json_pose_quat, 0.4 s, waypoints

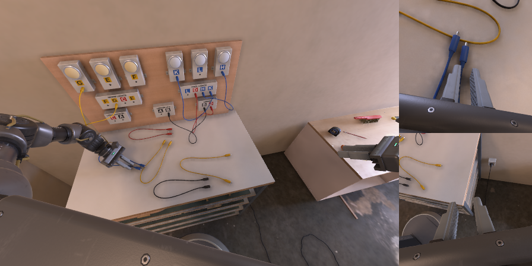R 486 -389 333, 44 48 -76, 74 -67 1, 25. L 415 457 24, -5 -66 -75, -100 8 0, 16. Base. Head 12 50. Camera 126 17 744, 63 14 -77, 21 -98 0
{"right": {"position": [0.486, -0.389, 0.333], "rotation": [0.139, -0.856, -0.382, -0.319], "gripper": 0.025}, "left": {"position": [0.415, 0.457, 0.024], "rotation": [0.261, 0.636, -0.686, 0.238], "gripper": 0.016}, "base": [0.000, 0.000, 0.000], "head": [0.215, 0.873]}

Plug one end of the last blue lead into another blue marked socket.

{"left": {"position": [0.416, 0.456, 0.016], "rotation": [0.255, 0.636, -0.688, 0.238], "gripper": 0.054}}
